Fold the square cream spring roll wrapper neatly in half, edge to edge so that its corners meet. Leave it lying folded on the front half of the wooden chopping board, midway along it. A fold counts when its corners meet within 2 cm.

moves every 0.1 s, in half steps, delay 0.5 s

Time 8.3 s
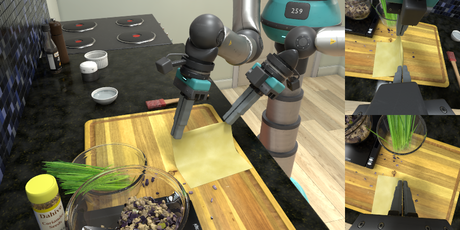C532 R495605400471595485455500589002e545576461 L527605412437577492462478590002e631551408

hold
hold
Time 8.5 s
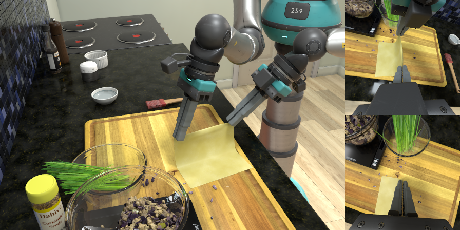C532 R496604396469594484454499589002e546575460 L529604409435576496462472588002e634550408

R506502488498498501500 L506502488504500502500
R513506472 L513504472508500504500
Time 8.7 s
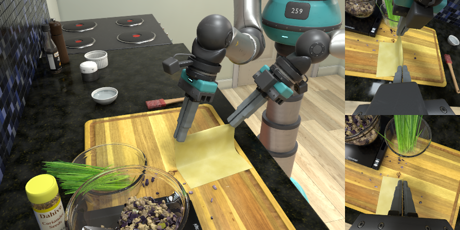C532 R496604396469594484454500589002e546574460 L529604408435576497462471588002e634550408

R521512455497496505500 L521512455512500506500
R524522447495496507500e500484490 L523522448516500507500
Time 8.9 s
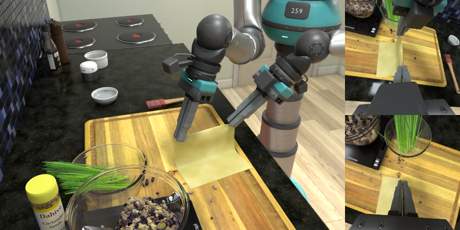C532 R497604396469594484454500589002e546574460 L529604408435576497462472588002e634550408

R524536447495496507500 L523534448518500509500
R520544451496494508500 L519542454516500507500
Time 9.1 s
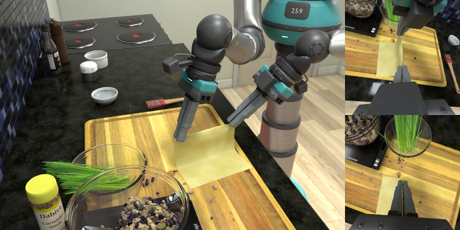C532 R497604396469594484454500589002e546574460 L529605408435576497463471588002e634550408

R517548463497494505500 L515548465515500506500
R513546474497496505500 L510546474513500507500
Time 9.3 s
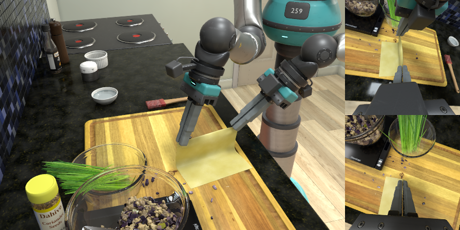C532 R498605392468593483453500588002e546573459 L531605405433575500463467587002e636551408

R509538485 L506536485
R505524491 L501524492
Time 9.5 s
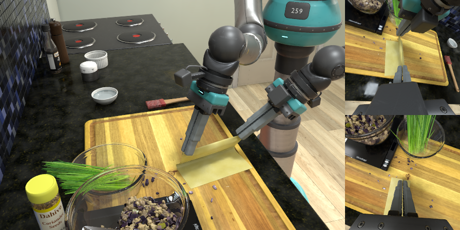C532 R500607388466592481452500588002e547571459 L532607400432573503464463585002e639552409

R500510497
L500504500
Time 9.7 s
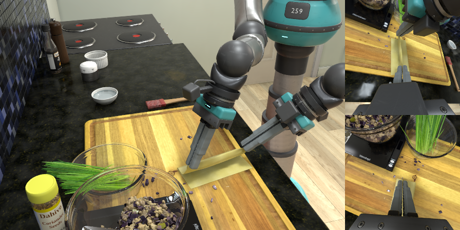C532 R503613382464591479449499586002e546569458 L535613394429570509465455582002e640556410

R500502500
hold
